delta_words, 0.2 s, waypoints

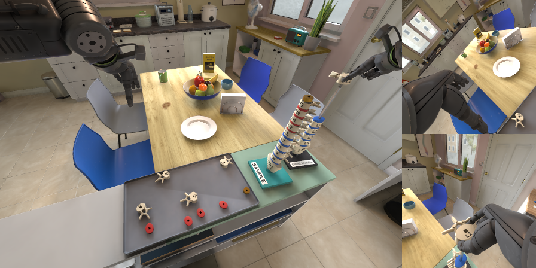R 490 233 513, -36 84 40, 75 0 66, 22, tips 13 16 104, 13 62 105, 6 38 52, -9 36 47, -18 35 43. L -189 228 398, 0 100 0, 14 0 -99, 81, tips 13 10 103, 18 -89 104, 3 -90 105, -11 -90 102, -24 -88 86. Base. Head -8 44. Camera 663, 0 70 72, 100 0 0

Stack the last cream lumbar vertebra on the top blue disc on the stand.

R down 12 tipaway 0 close 15t501518496i501482496m500500501r500499500l500500500 L right 0 tipaway 0 B500500500 E500500
